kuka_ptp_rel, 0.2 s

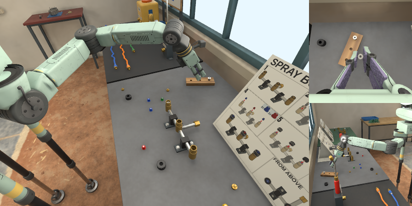R joints -57 100 85 89 99 69 -37, 894 122 885, 52 2 -86, 4 -100 0, 14. Torso joints 577. Base. Camera 575 -465 1313, 12 73 -68, 97 -23 -8

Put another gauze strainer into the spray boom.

PTP_REL {A1 -1.14, A2 1.60, A3 -1.57, A4 7.04, A5 -0.77, A6 1.42, A7 -4.05}
GRIP(9.3)
